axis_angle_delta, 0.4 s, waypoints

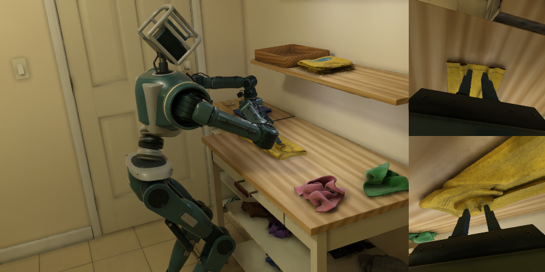R 498 -74 827, 58 -20 -79, 31 95 -2, 32. L 496 180 844, 1 1 -100, 100 -1 1, 22. Base. Camera -390 -1686 1524, 30 89 -33, 93 -35 -9

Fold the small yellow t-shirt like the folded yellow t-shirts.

right position: 0.0 0.0 1.8; rotation: 0.34 0.94 0.00 8.6
left position: 0.0 0.0 0.0; rotation: -0.99 -0.12 0.08 0.6
base: 0.0 0.0 0.0
